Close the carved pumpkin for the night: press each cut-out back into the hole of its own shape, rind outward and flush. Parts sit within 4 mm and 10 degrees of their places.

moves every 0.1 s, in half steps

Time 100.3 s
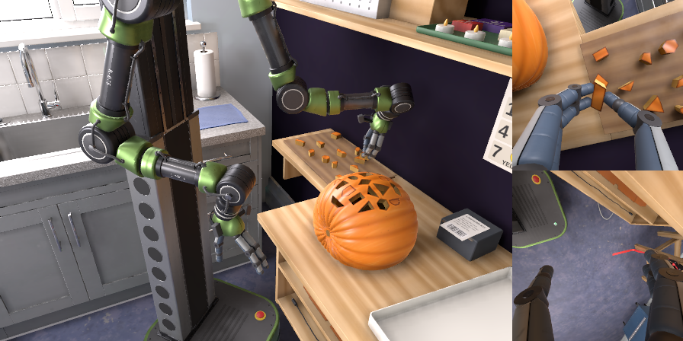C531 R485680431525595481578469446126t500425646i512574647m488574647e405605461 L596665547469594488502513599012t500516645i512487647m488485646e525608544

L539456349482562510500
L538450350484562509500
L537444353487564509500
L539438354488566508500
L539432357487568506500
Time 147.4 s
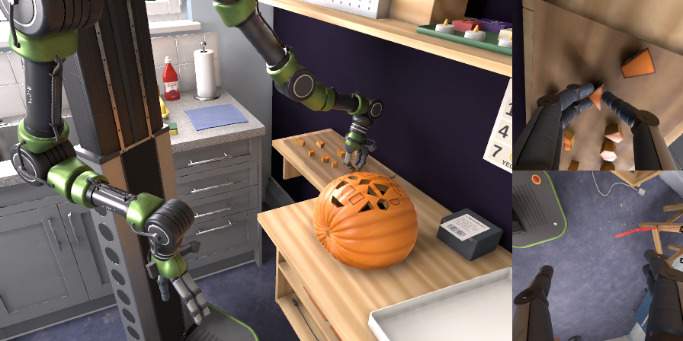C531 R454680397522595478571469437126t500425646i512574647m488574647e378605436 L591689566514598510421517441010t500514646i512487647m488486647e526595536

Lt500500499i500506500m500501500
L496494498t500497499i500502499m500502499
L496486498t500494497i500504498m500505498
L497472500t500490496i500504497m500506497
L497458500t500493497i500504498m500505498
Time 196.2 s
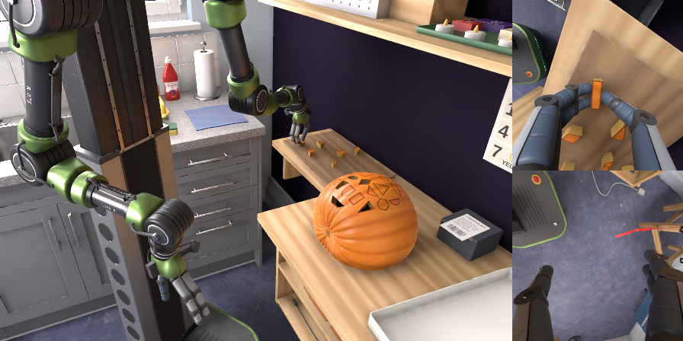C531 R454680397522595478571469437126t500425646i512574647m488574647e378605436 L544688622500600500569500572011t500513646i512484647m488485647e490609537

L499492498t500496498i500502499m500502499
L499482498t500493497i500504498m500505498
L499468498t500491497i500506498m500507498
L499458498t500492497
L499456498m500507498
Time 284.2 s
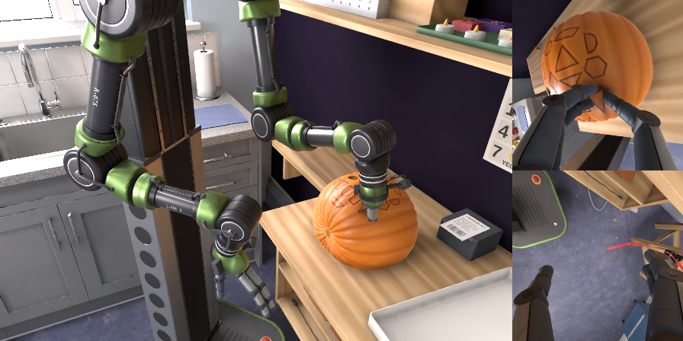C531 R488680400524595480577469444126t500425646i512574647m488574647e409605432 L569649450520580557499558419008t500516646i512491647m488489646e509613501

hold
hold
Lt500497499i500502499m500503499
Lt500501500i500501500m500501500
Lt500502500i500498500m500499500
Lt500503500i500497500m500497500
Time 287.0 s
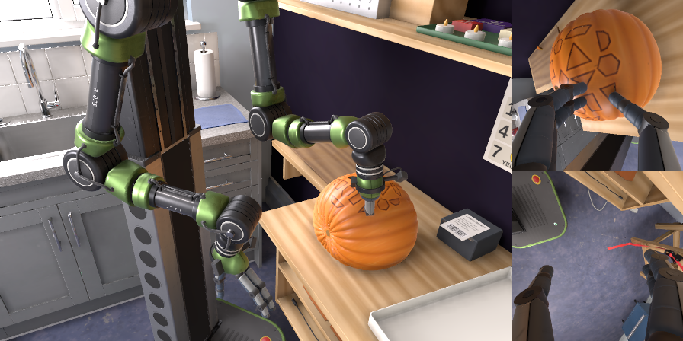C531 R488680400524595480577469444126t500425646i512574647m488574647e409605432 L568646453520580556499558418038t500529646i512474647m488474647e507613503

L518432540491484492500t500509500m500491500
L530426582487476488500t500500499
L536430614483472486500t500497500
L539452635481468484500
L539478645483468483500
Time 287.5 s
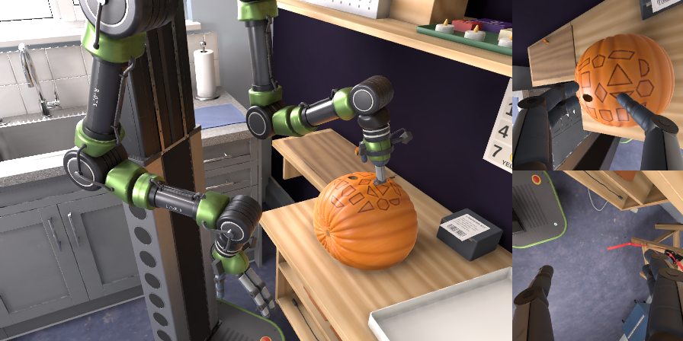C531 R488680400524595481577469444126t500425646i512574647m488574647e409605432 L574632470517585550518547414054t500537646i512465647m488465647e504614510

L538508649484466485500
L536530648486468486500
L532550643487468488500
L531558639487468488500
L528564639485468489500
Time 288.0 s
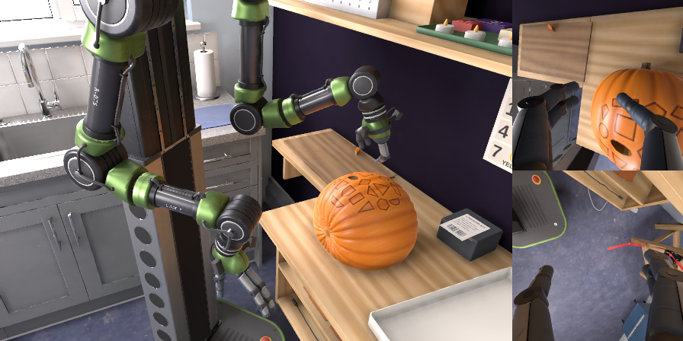C531 R488680401524595480577469444126t500425646i512574647m488574647e409605432 L582638502514589543544534417054t500536646i512465647m488465647e491614518

L528562639485466489500
L530558640487466490500
L531554642487466490500
L534550645487468490500
L534548645485468489500
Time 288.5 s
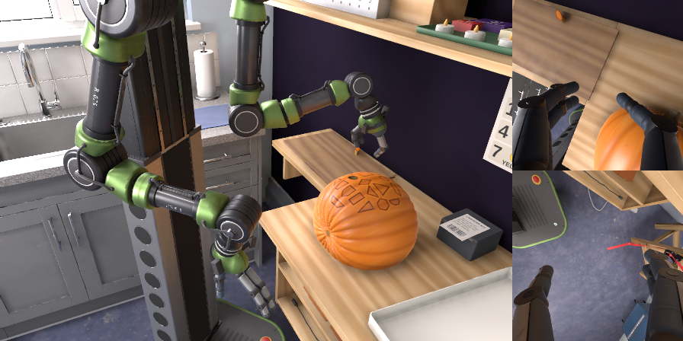C531 R488680401524595480577469444126t500425646i512574647m488574647e409605432 L589651533510593535566521428054t500536646i512465647m488465647e489614514

L532548646487468488500
L528550647488468486500
L524556645490468485500
L521560645489468483500
L520562643489466483500
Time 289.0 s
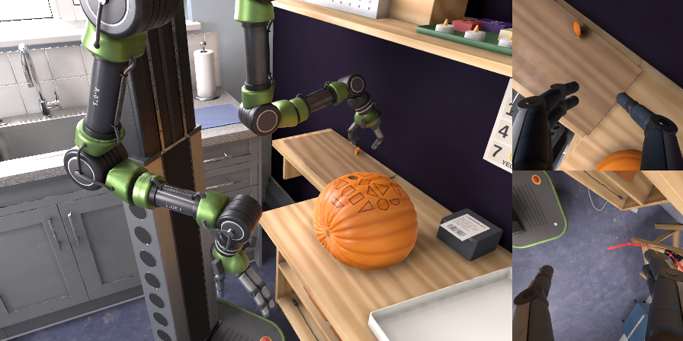C531 R488680401524595480577469444126t500425646i512574647m488574647e409605432 L595662565511595528583506444054t500536646i512465647m488465647e500614516

L518560642489468483500
L517554638491470484500
L517548628493472485500
L514538612494476487500
L511532590497480490500
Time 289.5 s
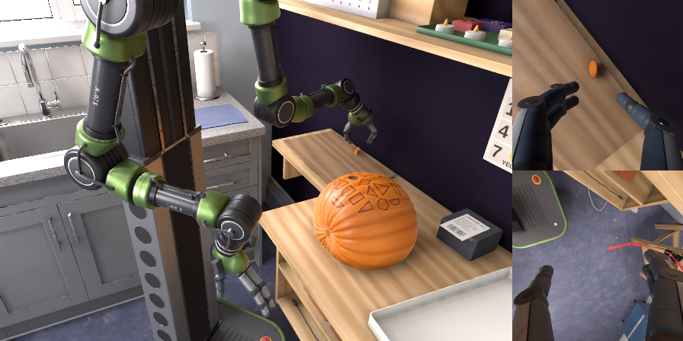C531 R488680401524595480577469444126t500425646i512574647m488574647e409605432 L599674594517596523593493464054t500536646i512465647m488465647e511613528

L508530559498488494500
L506528529
L503522510
L501512502
hold
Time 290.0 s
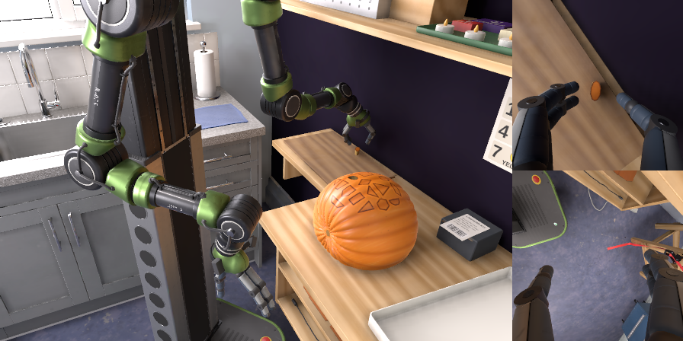C531 R488680401524595480577469444126t500425646i512574647m488574647e409605432 L601680602518596523595490469054t500536646i512465647m488465647e516611533

hold
hold
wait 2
L499498496
hold
hold
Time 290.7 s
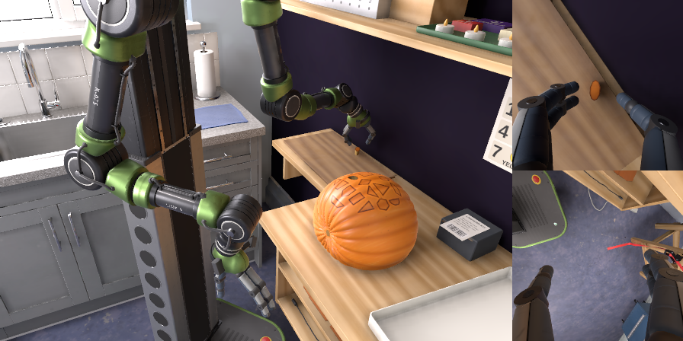C531 R488680401524595480577469444126t500425646i512574647m488574647e409605432 L601680601518596523595490469054t500536646i512465647m488465647e516611533

hold
L498512501t500496500i500505500m500505500
L498526501t500495500
L500538500t500495500i500506500m500506500
L500538500t500495500i500506500m500506500
L499532498502500499500t500495500i500506500m500506500
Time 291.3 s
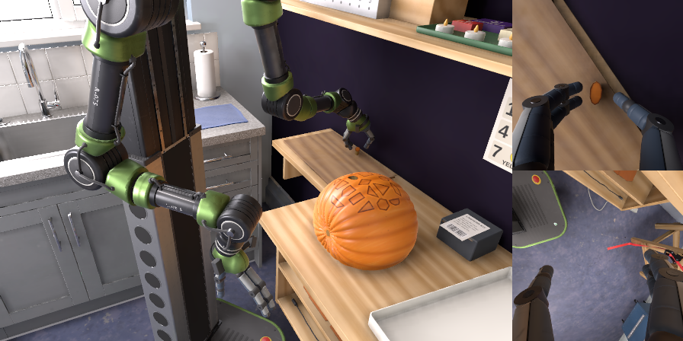C531 R488680401524595480577469444126t500425646i512574647m488574647e409605432 L601685602518596523595490469043t500531646i512471647m488471647e517610534

L499522498t500494500i500506500m500506500
L497512500t500494500i500506500m500506500
L497506500t500494500i500506500m500506500
Lt500494500i500506500m500506500
L499498498t500494500i500506500m500506500
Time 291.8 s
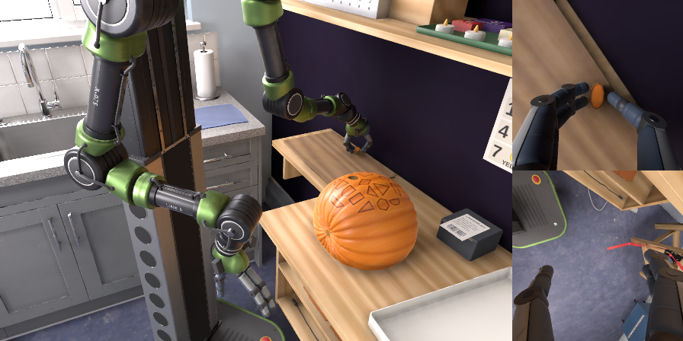C531 R488680401524595480577469444126t500425646i512574647m488574647e409605432 L601689602518596524595490469025t500522646i512480647m488480647e517610535

Lt500494500i500506500m500506500
Lt500494500i500506500m500506500
Lt500494500i500506500m500506500
Lt500498499i500502499m500502499
L499494498t500496498i500504498m500504498
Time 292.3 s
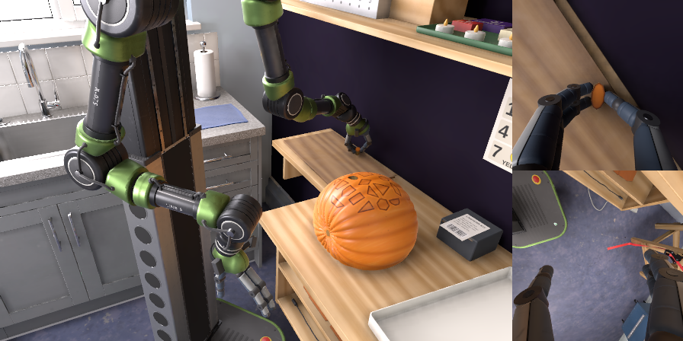C531 R488680401524595480577469444126t500425646i512574647m488574647e409605432 L601689602518596524595490469014t500517646i512486648m488485648e517610535

L499488498t500492496i500506497m500506497
L499472498t500490496i500507497m500508497
L497458500
L496454498t500492497i500507497
L497460500
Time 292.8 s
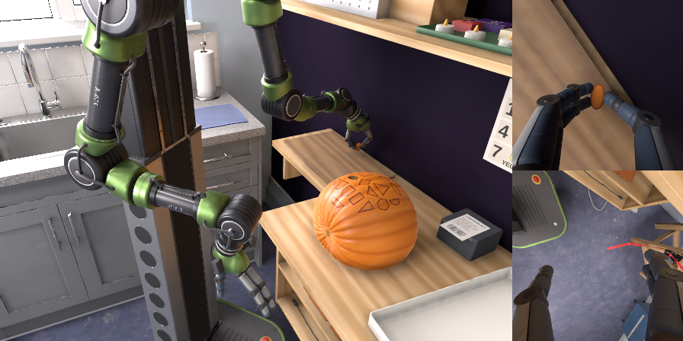C531 R488680401524595480577469444126t500425646i512574647m488574647e409605432 L601683601518595524595490469013t500516645i512486647m488486647e516611534

L499474498
hold
L499496498
hold
hold
L493496480499504498500
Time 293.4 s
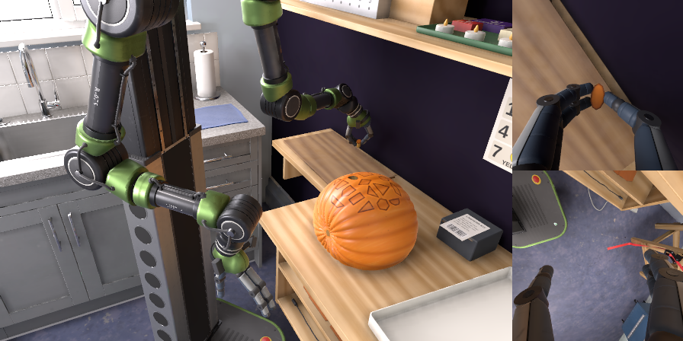C531 R488680401524595480577469444126t500425646i512574647m488574647e409605432 L601680601518596523595490469013t500516645i512486647m488486647e516611533

L489494457496510498500
L486490428493518498500
L486486407492526499500
L490482383490534501500
L495478368487540500500
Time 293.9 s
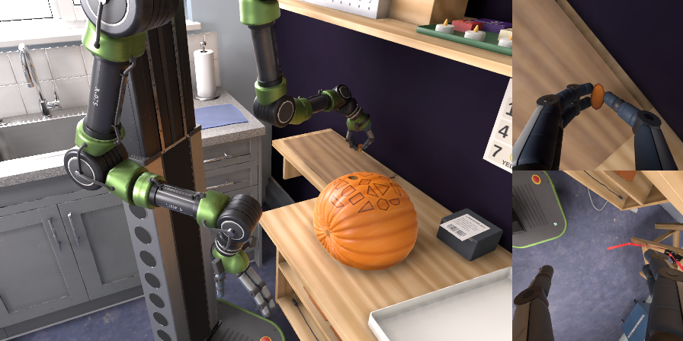C531 R488680401524595480577469444126t500425646i512574647m488574647e409605432 L599678586522596516589487456013t500516645i512486647m488486647e509613526

L500476361487544500500
L502474357489546499500
L499474357487546498500
L495472355488546495500
L495472355486546493500
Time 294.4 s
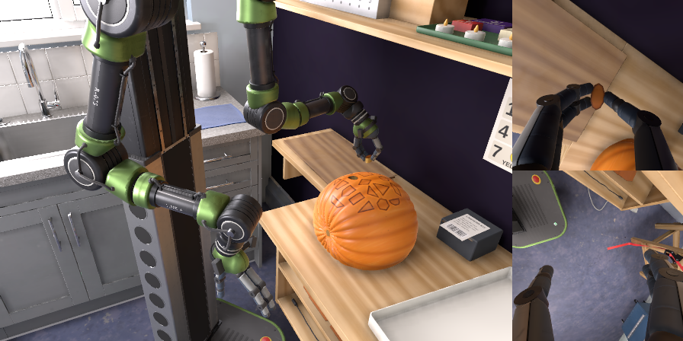C531 R488680401524595480577469444126t500425646i512574647m488574647e409605432 L599672554525597500570482430013t500515645i512486647m488486647e502614518

L496470356488546492500
L498472362487544490500
L498474371487542490500
L496478390488536489500
L496480415489528491500
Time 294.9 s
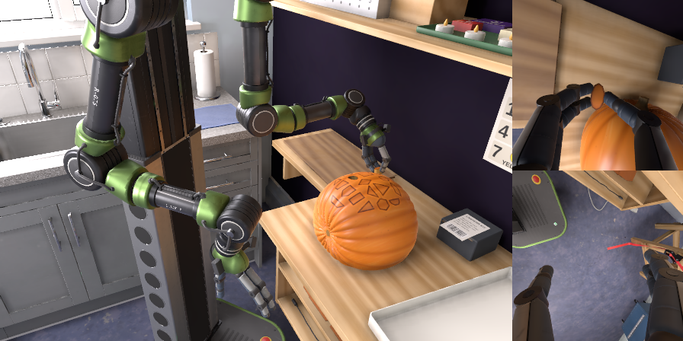C531 R488680401524595480577469444126t500425646i512574647m488574647e409605432 L599667524529594483542472414013t500515645i512486647m488486647e496614514

L496488449492518494500
L498492476
hold
hold
hold
hold
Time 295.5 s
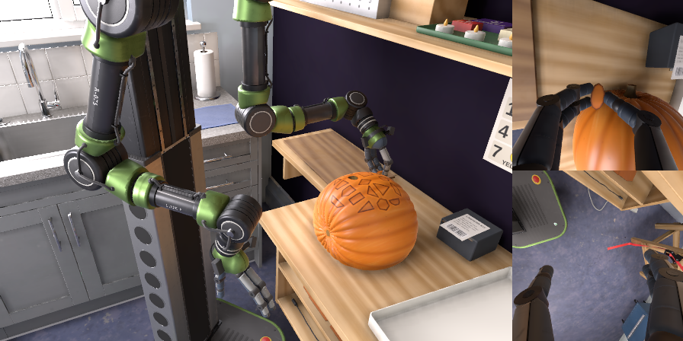C531 R488680401524595480577469444126t500425646i512574647m488574647e409605432 L599665517530593478535468412012t500515645i512486647m488486647e495614514

hold
L498500501
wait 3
B498500503
B493500512
B485499525
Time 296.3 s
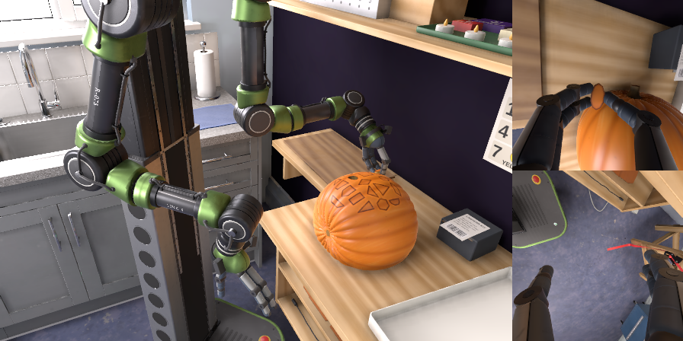C531 R489680402524595481578469446126t500425646i512574647m488574647e409605432 L597665521530593479537468413012t500515645i512486647m488486647e494614515

B477499538
B470498550
B464498560
B459497567
B456497573
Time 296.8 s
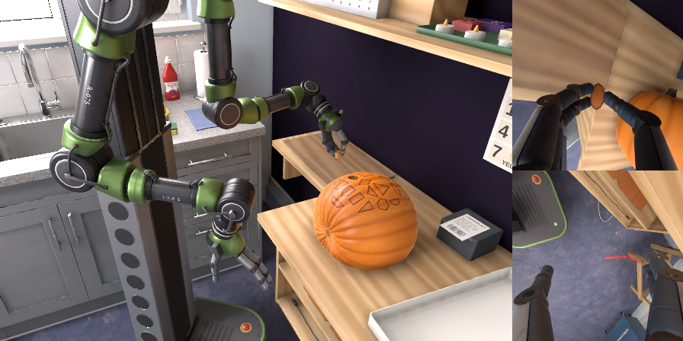C531 R486680418528595486588469463126t500425646i512574647m488574647e402605430 L566665557534593485554468423012t500515645i512486647m488486647e470614528

B454496576
B454496576
B456496574
B459496570
B462497563
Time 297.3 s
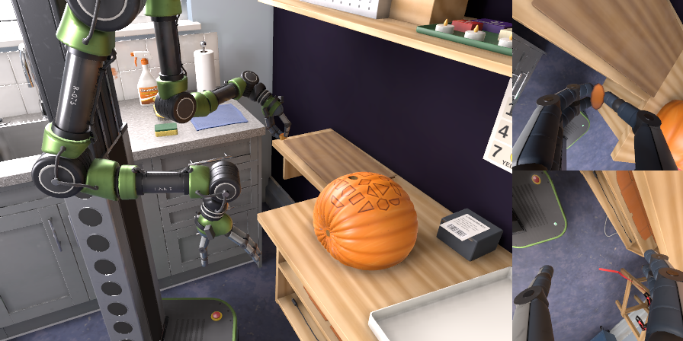C531 R478680436531595494594469488126t500425646i512574647m488574647e395605425 L517665592537593495573467440012t500515645i512486647m488486647e432614538

B468498554
B475499543
B482499530
Lt500493498m500509497 B490500517
hold
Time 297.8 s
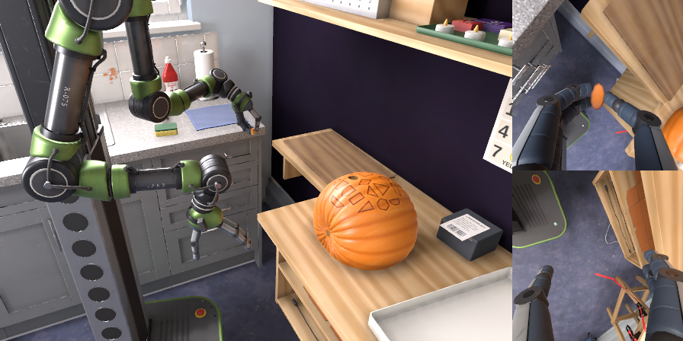C531 R473680443531595498595469500126t500425646i512574647m488574647e391605421 L493665602538593500580467449013t500516645i512486646m488486647e412614539

hold
hold
hold
hold
hold
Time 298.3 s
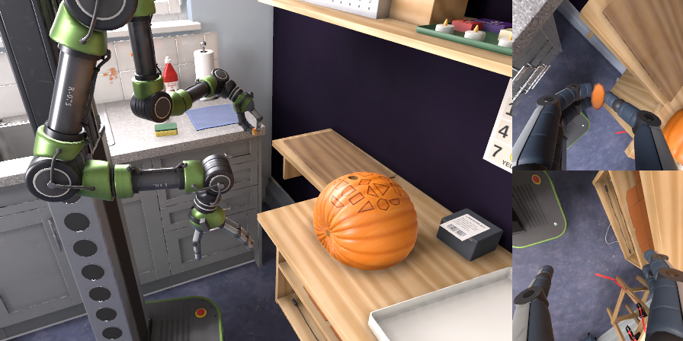C531 R474680443531595498595469500126t500425646i512574647m488574647e391605422 L494665602537593500580468449013t500516645i512486646m488487647e413614539

L509494482502510499500
L524490464504520499500
L540486439507534499500
L550482420509542498500
L562478400512552495500
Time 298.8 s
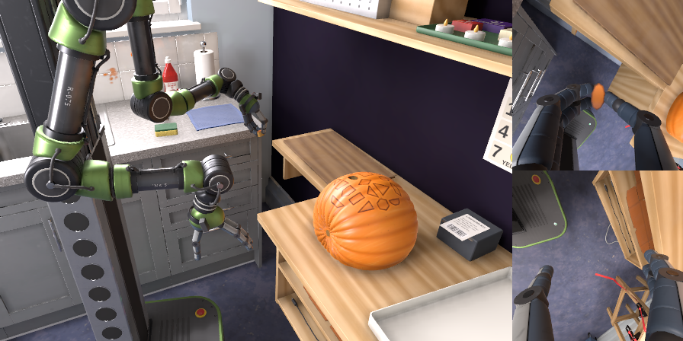C531 R473680443531595498595469500126t500425646i512574647m488574647e391605422 L501663591537593496567470432013t500516645i512486646m488487647e412614539

L569474386512558492500
L572472378513562491500
L574472374512562490500
L577472374514562488500
L577470374514564488500
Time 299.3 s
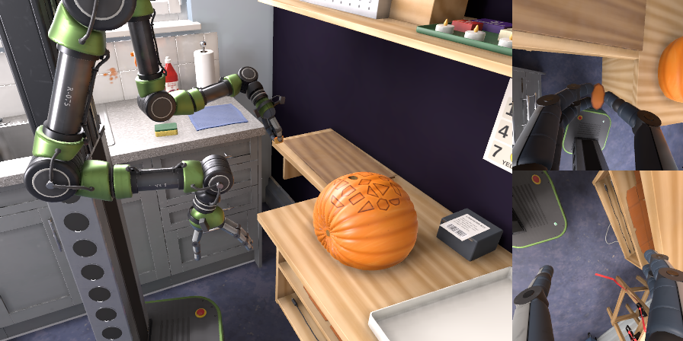C531 R473680443531595498595469500126t500425646i512574647m488574647e391605422 L518657565540591489528476407013t500516645i512486646m488487647e416614543

L575468376514564488500
L573466375512566487500
L571466374511566485500
L571466374513564484500
L570466372511560482500
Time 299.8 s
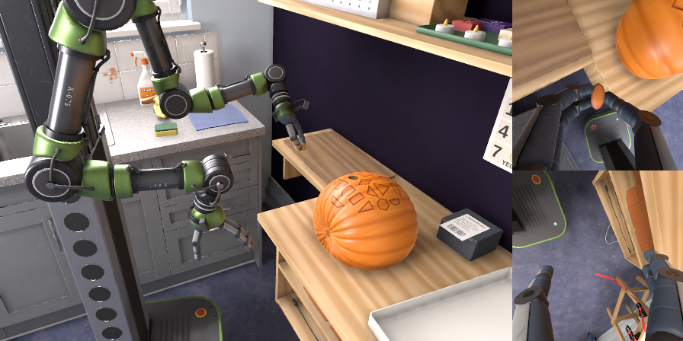C531 R473680443531595498595469500126t500425646i512574647m488574647e391605422 L534650537541589479478487403013t500516645i512486646m488487647e430613546

L567466372511558482500
L566466371510556481500
L566466371510554478500
L564464372510556478500
L564460375510560478500
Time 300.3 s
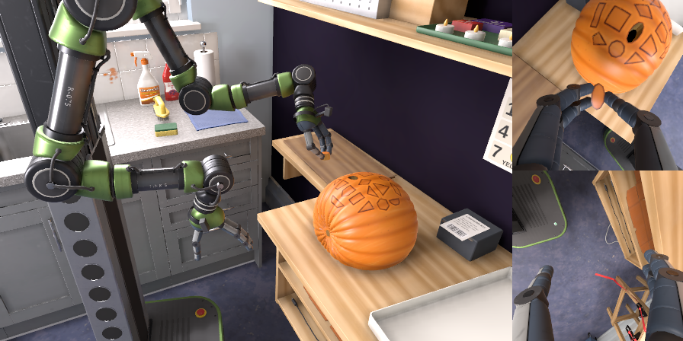C531 R473680443531595498595469500126t500425646i512574647m488574647e391605422 L550643508543585468439502421013t500516645i512486646m488487647e449608542

L558454383511562482500
L551450393511562485500
L539452409511558491500
L529460426508548494500
L518482450506530498500
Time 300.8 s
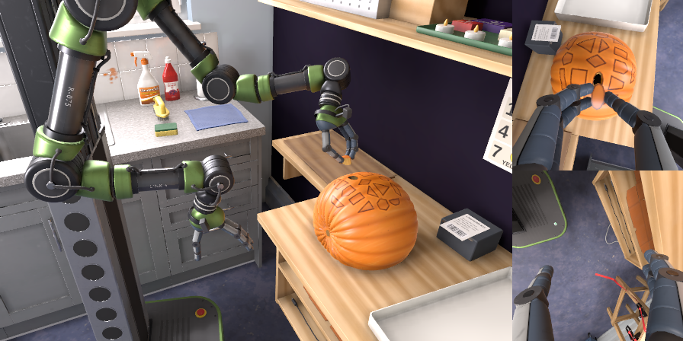C531 R474680443531595498595469500126t500425646i512574647m488574647e391605422 L560634487534584458412513454013t500516645i512486646m488487647e470595533

L512502471502514499500
L505512488
L502510496
L500504500
hold
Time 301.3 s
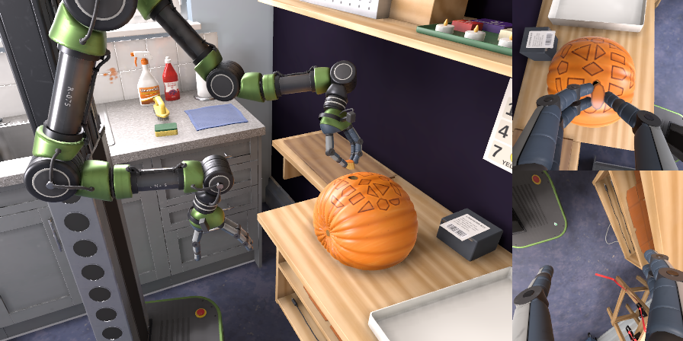C531 R473680443531595498595469500126t500425646i512574647m488574647e391605422 L561635484533584457410514458013t500516645i512486646m488487647e474592531

hold
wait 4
L495498504
hold
hold
hold
